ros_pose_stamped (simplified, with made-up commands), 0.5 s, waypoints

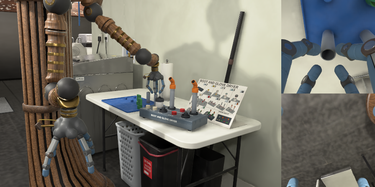R 301 -600 92, 0 0 -100, 42 91 0, 195, tips 0 -110 179, 109 0 179, 0 109 179, -109 0 179. L 473 662 128, 7 7 -99, -100 1 -7, 44, tips 0 32 179, 32 0 178, 0 -31 178, -32 0 179. Base. Camera 720 -1440 547, -17 96 -20, 98 18 2
right_pose: {position: {x: 0.3011, y: -0.6000, z: 0.0919}, orientation: {x: -0.216, y: -0.976, z: -0.001, w: 0.000}}
right_gripper: {position: 0.1954}
right_thumb: {thumb_x: 0.0000, thumb_y: -0.1096, thumb_z: 0.1789}
right_index: {index_x: 0.1094, index_y: 0.0000, index_z: 0.1790}
right_middle: {middle_x: 0.0000, middle_y: 0.1094, middle_z: 0.1790}
right_ring: {ring_x: -0.1094, ring_y: 0.0000, ring_z: 0.1790}
left_pose: {position: {x: 0.4730, y: 0.6615, z: 0.1278}, orientation: {x: -0.704, y: 0.708, z: 0.001, w: 0.052}}
left_gripper: {position: 0.0437}
left_thumb: {thumb_x: 0.0000, thumb_y: 0.0320, thumb_z: 0.1788}
left_index: {index_x: 0.0316, index_y: -0.0001, index_z: 0.1784}
left_middle: {middle_x: 0.0003, middle_y: -0.0314, middle_z: 0.1785}
left_ring: {ring_x: -0.0318, ring_y: -0.0002, ring_z: 0.1788}
base: {forward: 0.0000, left: 0.0000, turn_left: 0.000}

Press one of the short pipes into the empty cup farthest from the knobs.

right_pose: {position: {x: 0.3010, y: -0.5999, z: 0.0920}, orientation: {x: -0.216, y: -0.976, z: -0.001, w: 0.000}}
left_pose: {position: {x: 0.4726, y: 0.6625, z: 0.0973}, orientation: {x: -0.704, y: 0.709, z: 0.000, w: 0.053}}
left_gripper: {position: 0.0442}
left_index: {index_x: 0.0322, index_y: -0.0001, index_z: 0.1785}
left_middle: {middle_x: 0.0003, middle_y: -0.0317, middle_z: 0.1786}
left_ring: {ring_x: -0.0317, ring_y: -0.0002, ring_z: 0.1785}
base: {forward: 0.0001, left: 0.0001, turn_left: 0.000}
